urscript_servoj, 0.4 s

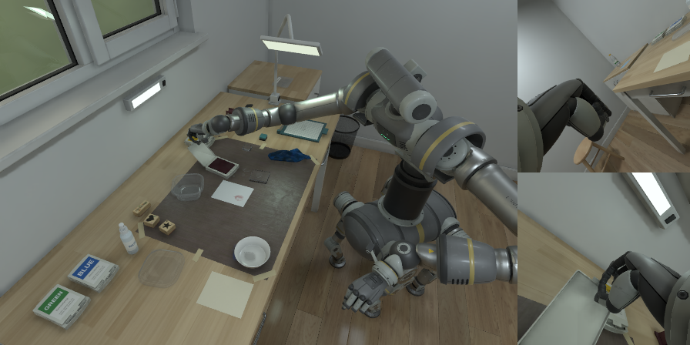R joints 82 43 -33 69 3 -74 65, 820 -510 84, 19 -27 -94, 54 -78 33, 0, tips 15 31 90, 17 41 91, 5 37 54, -8 34 49, -18 34 44. L joints 68 88 -62 130 -7 -52 97, 643 366 97, 51 11 -85, -84 -15 -53, 0, tips 18 -37 67, 15 -40 104, 5 -36 62, -8 -33 56, -19 -32 50. Torso joints 122. Camera 987 614 874, -29 -69 -66, -92 39 0
servoj([1.4262, 0.7514, -0.5785, 1.1992, 0.0580, -1.2851, 1.1421]) # right
rq_move(255) # right
set_thumb([0.015, 0.031, 0.090]) # right
set_index([0.017, 0.041, 0.091]) # right
set_middle([0.005, 0.037, 0.054]) # right
set_ring([-0.008, 0.034, 0.049]) # right
set_little([-0.018, 0.034, 0.044]) # right
servoj([1.1937, 1.5282, -1.0860, 2.2631, -0.1215, -0.9120, 1.6904]) # left
rq_move(255) # left
set_thumb([0.018, -0.037, 0.067]) # left
set_index([0.015, -0.040, 0.104]) # left
set_middle([0.005, -0.036, 0.062]) # left
set_ring([-0.008, -0.033, 0.056]) # left
set_little([-0.019, -0.032, 0.050]) # left
set_torso([0.122])

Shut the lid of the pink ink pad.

servoj([1.4156, 0.7599, -0.5774, 1.2333, 0.0475, -1.3010, 1.1516]) # right
set_thumb([0.015, 0.033, 0.089]) # right
set_index([0.017, 0.040, 0.090]) # right
set_middle([0.005, 0.038, 0.054]) # right
set_ring([-0.009, 0.035, 0.049]) # right
set_thumb([0.017, -0.038, 0.067]) # left
set_index([0.014, -0.040, 0.105]) # left
